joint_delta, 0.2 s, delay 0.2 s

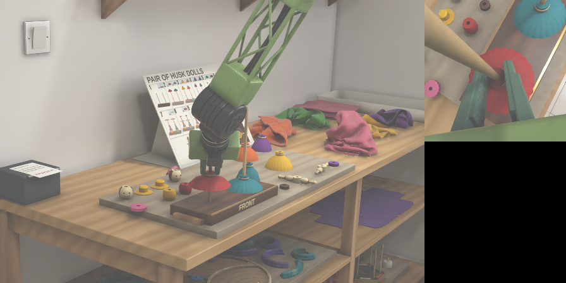R joints -18 62 88 -77 39 134, 1023 151 916, 43 -51 -74, -76 -65 0, 23. Torso joints 816. Camera 95 1469 1389, 56 -80 -24, -81 -58 3

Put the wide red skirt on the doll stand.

R500526493476495530494
